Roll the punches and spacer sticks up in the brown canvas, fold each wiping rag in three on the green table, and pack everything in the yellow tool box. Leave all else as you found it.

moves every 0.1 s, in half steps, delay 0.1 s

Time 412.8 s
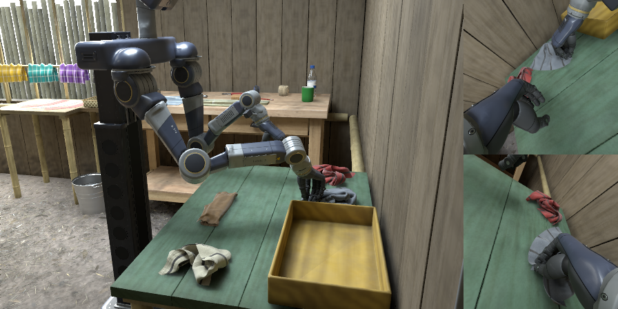C518 R558642566502600502565497576000t514538625i518552626m504550625r487546622l472549609e467599528 L534623618491599496408493537028t515475624i521432625m504432625r487431622l472429609e463620656

R480474499
R479476500e491500487
R480482499
R487488498
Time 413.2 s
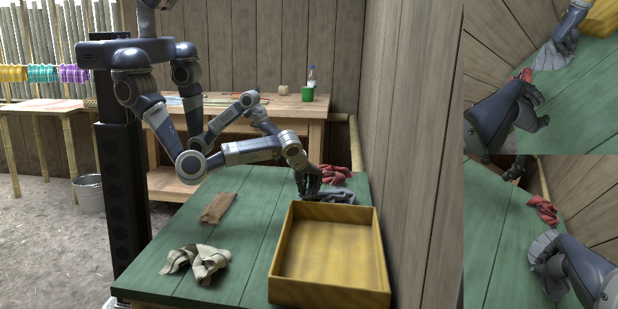C518 R555637566503600502565496576000t514538625i518552626m504550625r487546622l472549609e464600526 L534623618491599496408493537028t515475624i521432625m504432625r487431622l472429609e463620656

R492494499
hold
R498498501
hold
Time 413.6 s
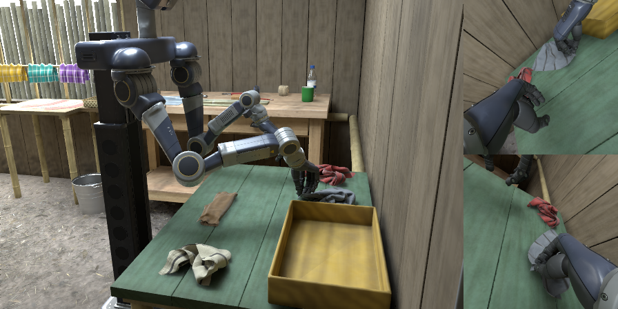C518 R553636566502600503565496576000t514538625i518552626m504550625r487546622l472549609e464600526 L534623618491599496408493537028t515475624i521432625m504432625r487431622l472429609e463620656

hold
R497498500
R493498501
R483496499
R470494497
